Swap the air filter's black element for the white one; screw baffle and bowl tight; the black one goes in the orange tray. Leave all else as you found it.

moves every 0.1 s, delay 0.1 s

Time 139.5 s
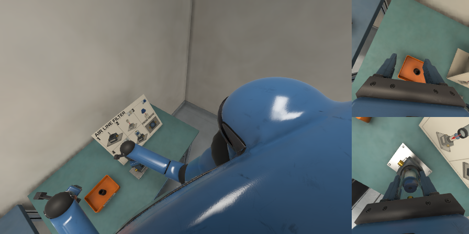C553 R442709313500600500479500598048e516652282 L375683265453586518536500593069e457654200

R500500500500532500500
R500500500500512500500
hold
hold
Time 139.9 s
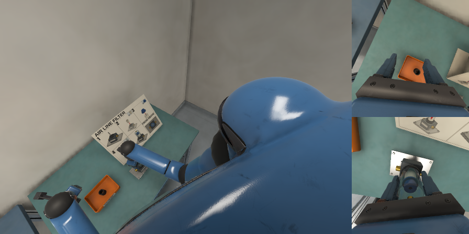C553 R442709313500600500518500598058e516652282 L375683265453586518536500593069e457654200

hold
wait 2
R500500500500477500500
R500500500500454500500
R500500500500446500500
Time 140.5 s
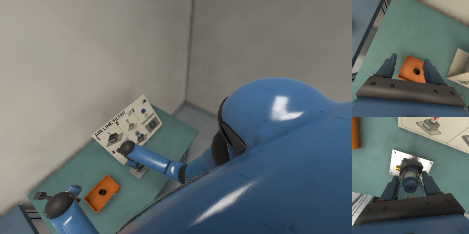C553 R442709313500600500504500600058e516652282 L375683265453586518536500593069e457654200

R500499500500446500500
R500499500500446500500
R500500500500446500500
R500500500500446500500
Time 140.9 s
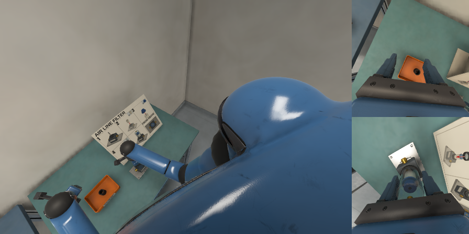C553 R442709313500600500429500570058e516652282 L375683265453586518536500593069e457654200

R500500500500445500500
R500500500500445500500
R500500500500446500500
R500500500500446500500
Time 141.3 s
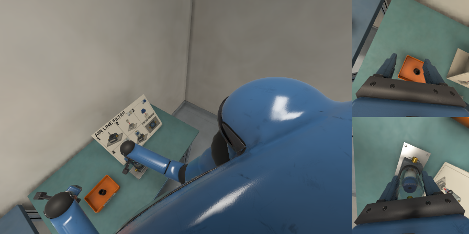C553 R442709313500600500400500494058e516652282 L375683265453586518536500593069e457654200

R500499500500446500500
R500499500500446500500
R501500500500446500500
R501500500500446500500
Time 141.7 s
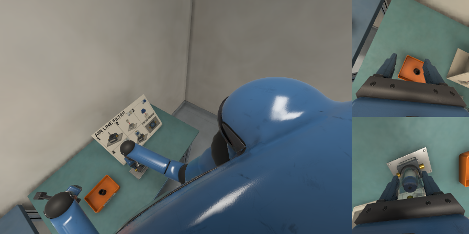C553 R442709313500600500437499423058e516652283 L375683265453586518536500593069e457654200

R500500500500445500500
R500500500501445500500
R500500500501446500500
R500499499500446500500
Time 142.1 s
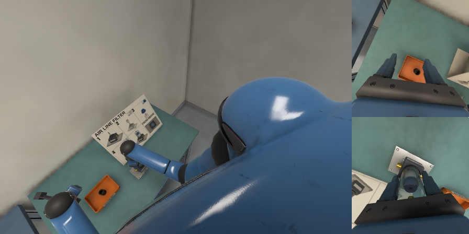C553 R442709313500600500515500401058e516652283 L375683265453586518536500593069e457654200

R500499500500446500500
R500500500500446500500
R500500500500446500500
R500500500500446500500
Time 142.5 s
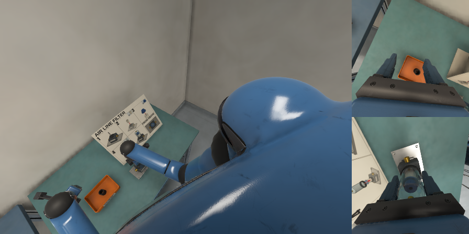C553 R442709313500600500583500444058e516652283 L375683265453586518536500593069e457654200

R500500500500450500460
R500500500500469500460
R501500500500494500460
R501500500500523500500
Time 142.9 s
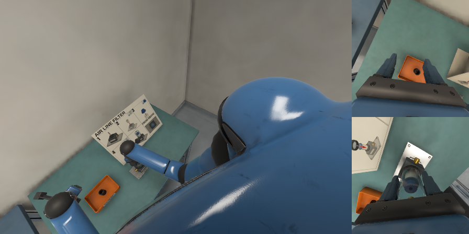C553 R442709313500600500600500509058e516652283 L375683265453586518536500593069e457654200

R500499500500544500460
R500499500500553500490
R499499500500554500490
R499499500500554500490
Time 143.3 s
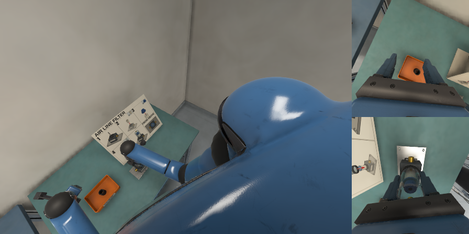C553 R442709313500600500589500455049e516652283 L375683265453586518536500593069e457654200

R499499500500554500500
R499499500500554500500
R499499500500554500500
R499499500500554500500
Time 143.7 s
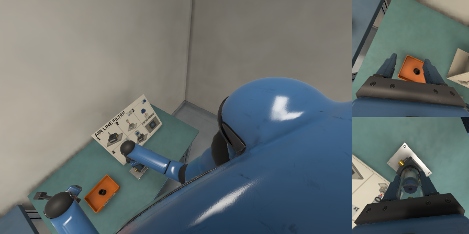C553 R442709313500600500528500404049e516652283 L375683265453586518536500593069e457654200

R499499500500554500500
R499499500500554500500
R499499500500554500500
R499499501500555500500
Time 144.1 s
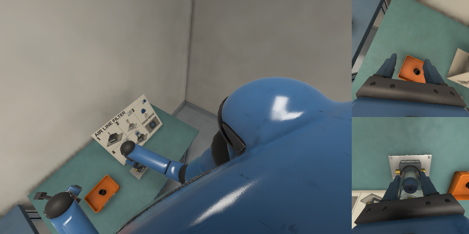C553 R442709313500600500448500414049e516652282 L375683265453586518536500593069e457654200

R499499501500555500500
R499499501500554500500
R499499501499554500500
R500499501499554500500
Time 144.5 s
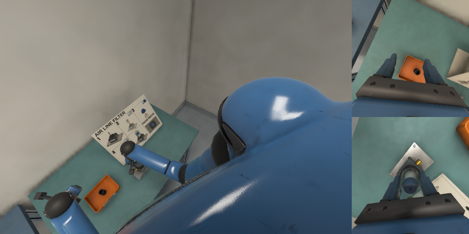C553 R442709313500600500402500481049e516652283 L375683266453586518536500593069e457654200

R500499501499554500500
R500499501499554500500
R500499501499554500500
R500499501499554500500
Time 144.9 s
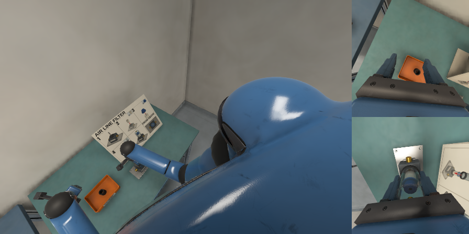C553 R442709313500600500419500559049e516652283 L375683266453586518536500593069e457654200

R500499500500555500500
R500499500500555500500
R500499500500550500510
R500499500500531500500
